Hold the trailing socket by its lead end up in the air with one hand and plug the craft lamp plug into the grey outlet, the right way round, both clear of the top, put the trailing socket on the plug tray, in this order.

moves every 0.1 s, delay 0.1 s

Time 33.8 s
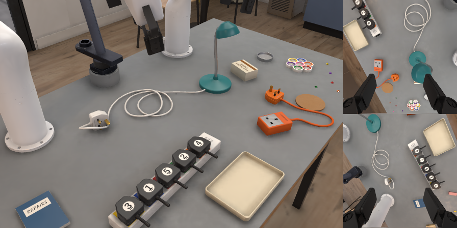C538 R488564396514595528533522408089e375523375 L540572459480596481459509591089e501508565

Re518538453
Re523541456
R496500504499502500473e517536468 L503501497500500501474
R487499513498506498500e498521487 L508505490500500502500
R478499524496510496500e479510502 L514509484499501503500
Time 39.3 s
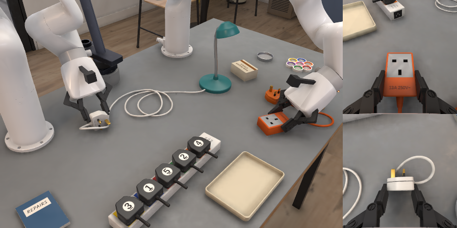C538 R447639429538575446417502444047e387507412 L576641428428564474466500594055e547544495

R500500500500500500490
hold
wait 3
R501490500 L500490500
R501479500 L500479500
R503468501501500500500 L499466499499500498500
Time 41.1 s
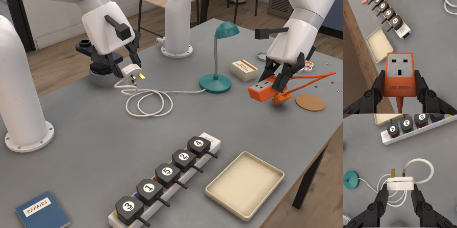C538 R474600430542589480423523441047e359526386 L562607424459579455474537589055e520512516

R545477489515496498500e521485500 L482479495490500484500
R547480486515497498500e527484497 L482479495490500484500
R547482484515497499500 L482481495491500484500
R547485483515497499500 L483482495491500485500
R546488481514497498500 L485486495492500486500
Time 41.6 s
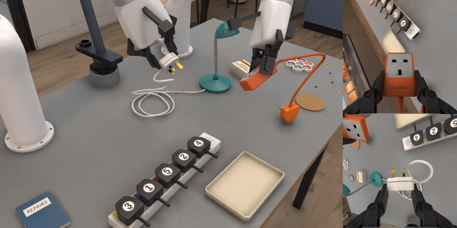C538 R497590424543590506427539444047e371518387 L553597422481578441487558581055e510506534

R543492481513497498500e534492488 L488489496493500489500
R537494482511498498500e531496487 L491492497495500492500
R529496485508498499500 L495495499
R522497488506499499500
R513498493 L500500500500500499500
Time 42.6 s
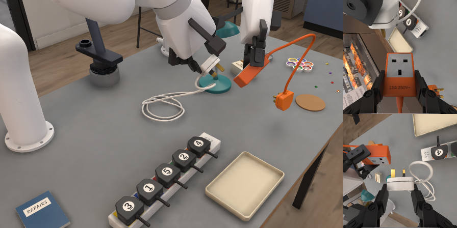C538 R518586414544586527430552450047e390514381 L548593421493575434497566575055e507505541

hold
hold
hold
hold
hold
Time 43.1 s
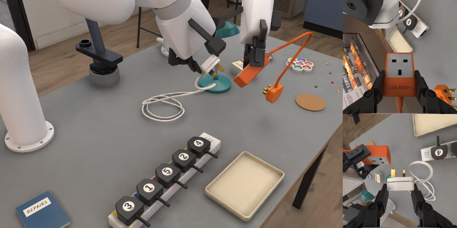C538 R518586414544586527430552450047e390514381 L548593421493575434497566575055e507505540

hold
hold
hold
hold
hold
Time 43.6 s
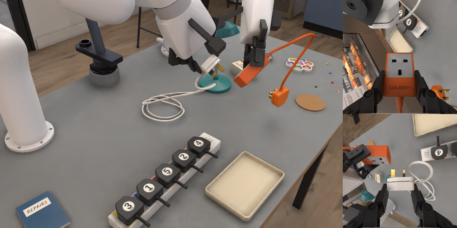C538 R518586414544586527430552450047e390514381 L548593421493575434497566575055e507505540

hold
hold
hold
hold
hold
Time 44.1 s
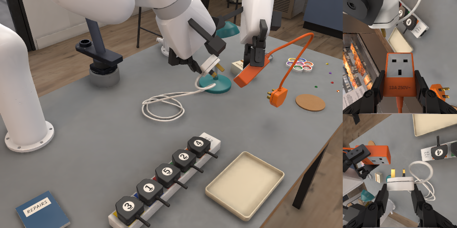C538 R518586414544586527430552450047e390514381 L548593421493575434497566575055e507505541

hold
hold
hold
hold
hold
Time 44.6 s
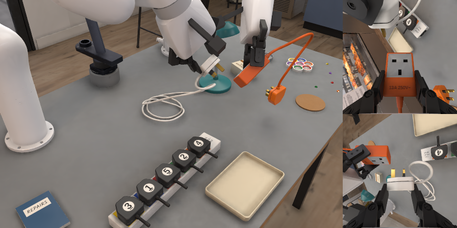C538 R518586414544586527430552450047e390514381 L548593421493575434497566575055e507505540

hold
hold
hold
hold
hold
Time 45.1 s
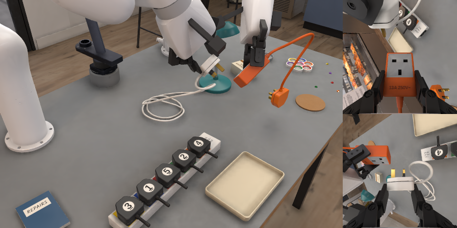C538 R518586414544586527430552450047e390514381 L548593421493575434497566575055e507505540

hold
hold
hold
hold
hold
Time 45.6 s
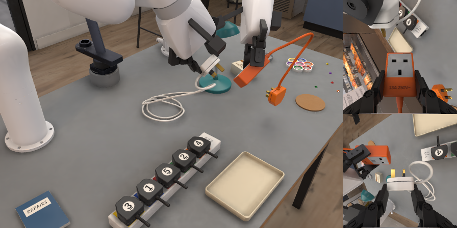C538 R518586414544586527430552450047e390514381 L548593421493575434497566575055e507505540

hold
hold
hold
hold
hold
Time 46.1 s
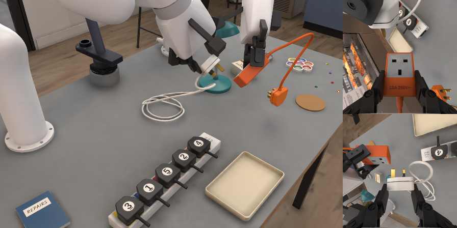C538 R518586414544586527430552450047e390514381 L548593421493575434497566575055e507505540

hold
hold
hold
hold
hold
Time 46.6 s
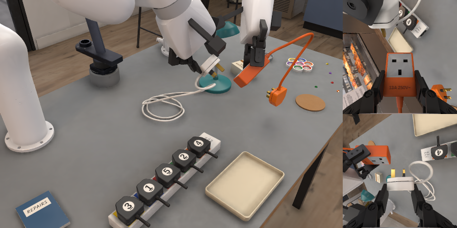C538 R518586414544586527430552450047e390514381 L548593421493575434497566575055e507505540

hold
hold
hold
hold
R507501505
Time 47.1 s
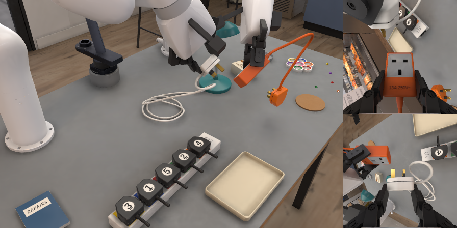C538 R518586414544586527430552450047e390514381 L548593421493575434497566575055e507505540

R514503510501501500500
R518504514
R519504512500502499500
R517503512
R513502509
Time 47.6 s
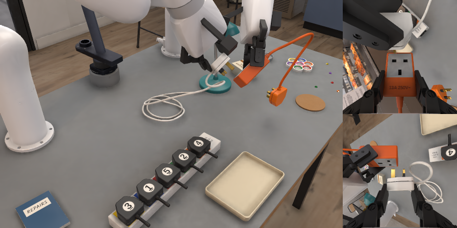C538 R525588420544586527430552451047e398511385 L548593421493575434497566575055e507505541

R508501504500501500500
hold
hold
hold
R504497503
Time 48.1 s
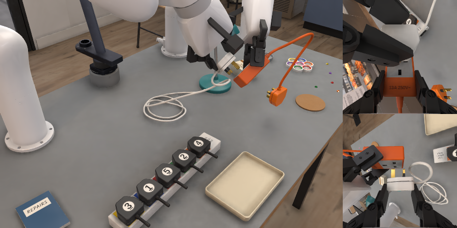C538 R528588422545586526429552452047e403509389 L548593421493575434497566575055e507505541

R508495505
R509494506500500501500
R508496503e508500502
R507498502
R506502498
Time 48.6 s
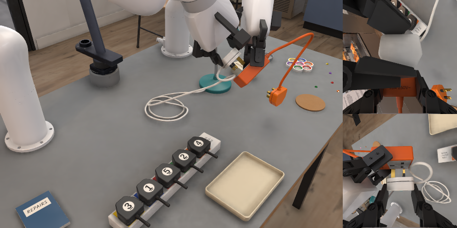C538 R531586424544586527429551452047e406509391 L548593421493575434497566575055e507505541

R506504496
R507505495
R507505495
R507505495500500499500
R505504495
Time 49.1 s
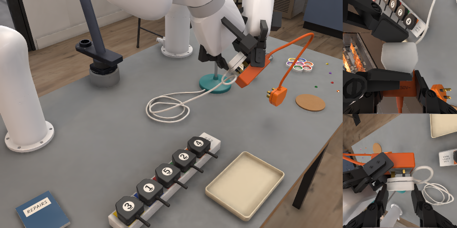C538 R535588422544586527429551452047e409509392 L549593421493575434497566575055e507505540

hold
hold
hold
R503504497499500499500
R505507496
R506508495499500498500
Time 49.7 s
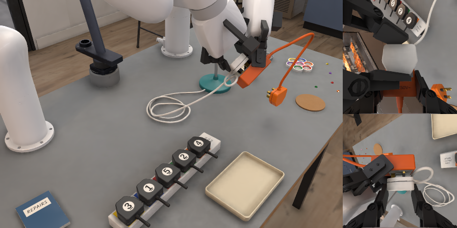C538 R536589422544585527430552452047e410509392 L549593421494575434496566575055e507505540

R507508493500499498500
R506504490502498501500
R504501489503498503500
R503505495497503499500
R503511502492507494500
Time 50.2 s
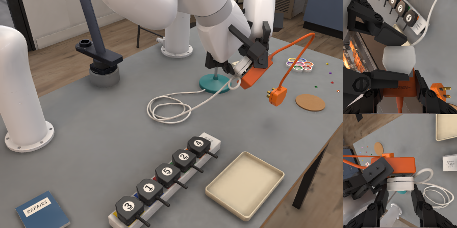C538 R538590421543584532432554450047e413510390 L550594421495575434495566575055e507505539

R502506497497503498500
R502499489504497504500
R502502492501500501500
R502509502494506496500
R502506498497503498500
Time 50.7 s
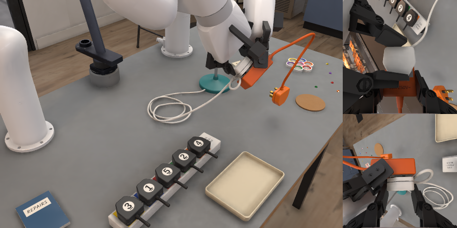C538 R538591420545584529432554450047e413509392 L550594421496575434496566575055e507505539

R502498489504497503500
R502502492502499501500
R502509501495505497500
R502506498498503499500
R502499489504497503500
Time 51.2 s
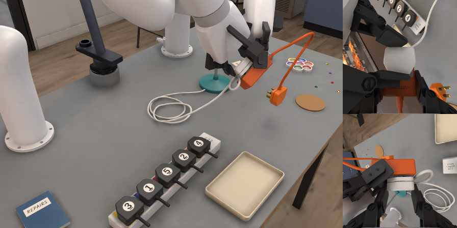C538 R539592421548584525432554450047e413508395 L550594421495575435496565576055e507505540

R502502493502499501500
R502509502495505496500
R502505498498503499500
R502498489505497504500
R502502493502499501500
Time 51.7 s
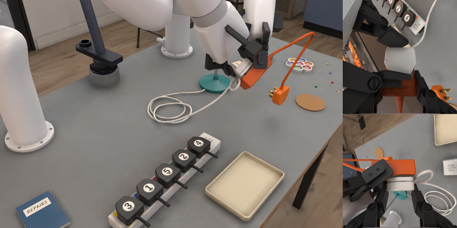C538 R539592421549584524432554450047e413508396 L550594421495575434496565575055e507505540

R502509502495505496500
R502505498498503498500
R502498489505497504500
R501502493502500501500
R502509502495505496500
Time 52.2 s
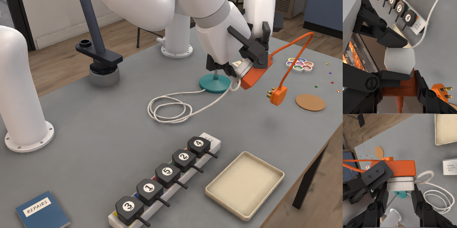C538 R539592420546584528433554449047e414508394 L550594421496575434496566575055e507505539

R502505498498503498500
R502498489505497504500
R501502493502499501500
R502509502495505496500
R502505498498503498500
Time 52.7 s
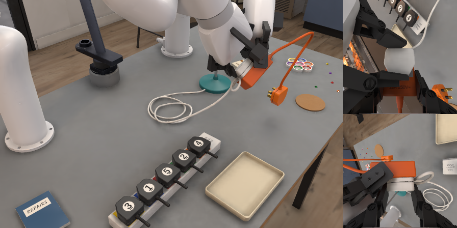C538 R539592420546584529433554449047e414508394 L550594420496575435496565576055e507505539

R502498489505497504500
R501502493502499501500
R502509502494506496500
R502508501495505497500
R501501495501500501500
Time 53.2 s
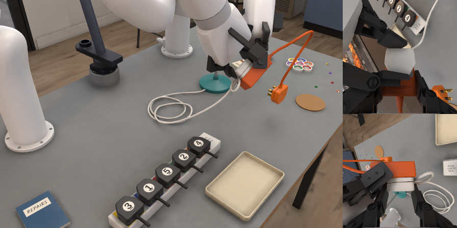C538 R539593420547584527433554449047e414508397 L550594421495576435496565576055e507505540

R497496494504499503500
R494494499503502504500
R493494502501503504500
R493494504501502503500
hold
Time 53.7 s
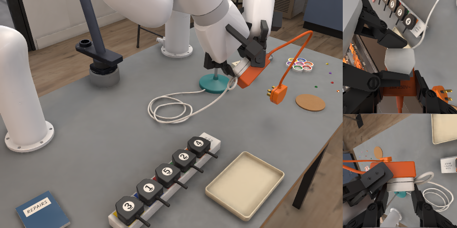C538 R538591420546585525430552451047e412507397 L548593421492575434497565575055e507505540

hold
hold
hold
hold
hold
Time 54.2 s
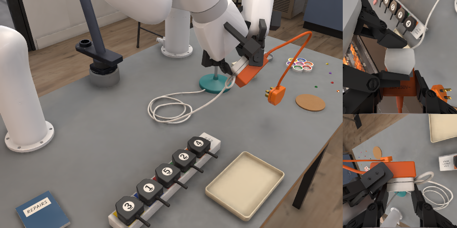C538 R537590420546586525429552452047e411507397 L547592421492575434497566575055e507505541

hold
hold
hold
hold
hold
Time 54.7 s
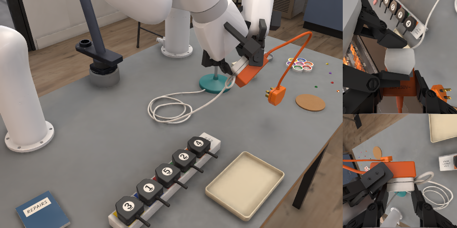C538 R537590420546586525429552452047e411507397 L547592421492575434497566575055e507505541

hold
hold
hold
hold
hold
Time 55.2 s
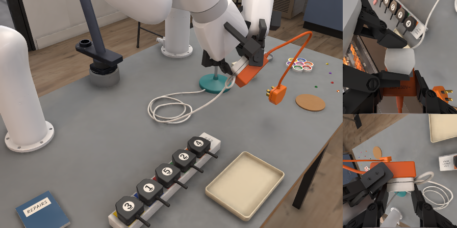C538 R537590420546586525429552452047e411507397 L547592421492575434497566575055e507505541

hold
hold
hold
hold
hold
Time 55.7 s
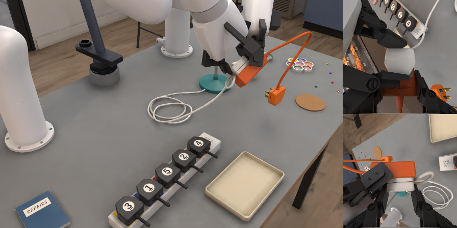C538 R537590420546586525429552452047e411507397 L547592421492575434497566575055e507505541

hold
hold
hold
hold
hold
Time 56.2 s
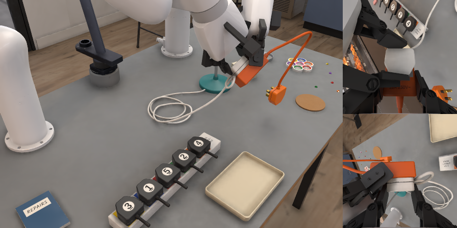C538 R537590420546586525429552452047e411507397 L547592421492575434497566575055e507505541

hold
R499499503501500500510
R500500502501499500509
R501501501
R501501499
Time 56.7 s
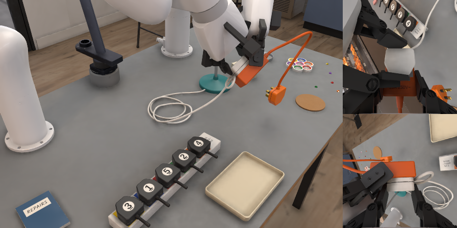C538 R537590421546585525429552452049e411507397 L548592421492575434497566575055e507505541

hold
R501500499
hold
hold
hold
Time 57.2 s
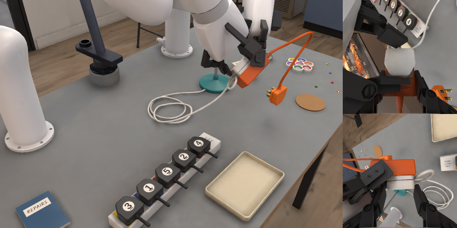C538 R537591421546585526430552451056e412508397 L548593421493575434496566575055e507505540

hold
hold
R496492497
R491483494
R485474492
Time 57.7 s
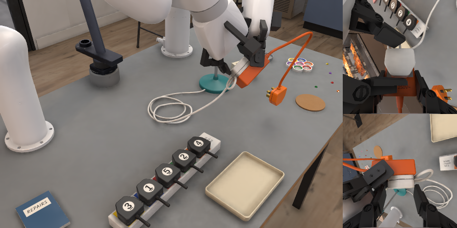C538 R536588420546585526430552452056e411508396 L548593420493575434497566575055e507505540

R481470491 L501500500
R476468486 L502503496501499503500
R471470483 L503507491503498506500
R466474479 L505511487504497509500
R461478477 L506514483504496511500
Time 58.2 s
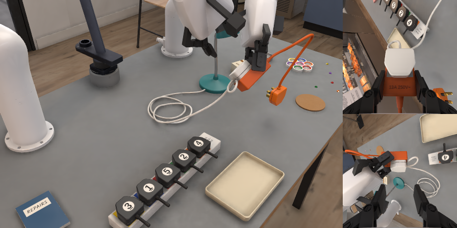C538 R526575414546585526430553452056e395511387 L549594419491576435493564576055e508506537

R461480475e457520484 L507517479505495513500
R463483478e462520487 L506519476506494515500
R470485481e470517492 L505519475506494516500
R476489486e478513496 L503519475506494517500
R486494493 L502517474505494517500
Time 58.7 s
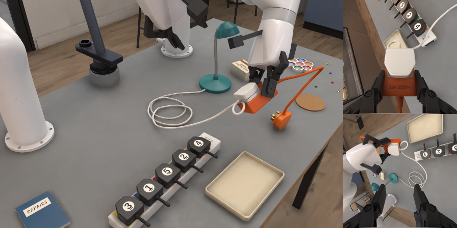C538 R507564401546585526430553452056e374520380 L552604406476578442469551580055e513510520

L499517474506494517500
L498517474506494516500
L496515473506494516500
L495515473506494517500
R500500500 L494514473505494517500
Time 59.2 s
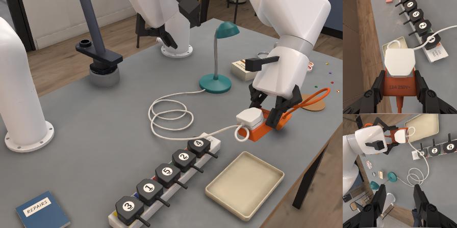C538 R505563400545585526430552452056e371522379 L551613393459574447449529581055e519520503

L492513473505494517500e511527474
L490513473506494517500
L490513475505494515500
L492515479504495513500
L493521486503497508500
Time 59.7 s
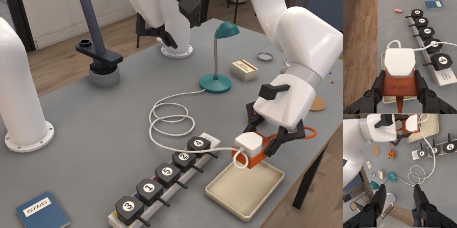C538 R505563400545585526429552452056e371522379 L547620379444566449435504576055e525533490

L497525492501498504500
L500525497
L500520500
L500510500
hold
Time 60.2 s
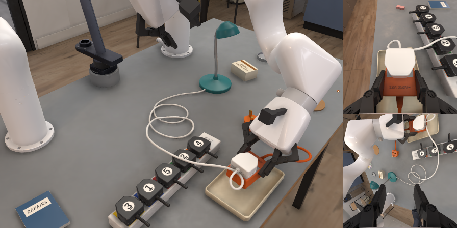C538 R505563400545585526429552452056e371522379 L545631376441563449434500575055e529542485

hold
hold
hold
L500506500
L500513500
L499518501501500501500
